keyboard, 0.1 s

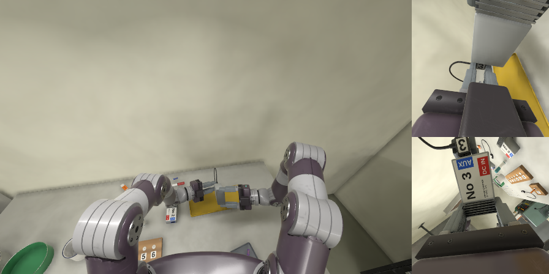R 74 646 339, -98 19 10, 10 80 -59, 60. L 42 707 433, 90 18 39, 10 80 -59, 21. Base. Camera 916, 0 65 76, 100 0 0

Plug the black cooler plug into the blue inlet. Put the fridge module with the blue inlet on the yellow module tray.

R> x10 L> r2 s2 x21
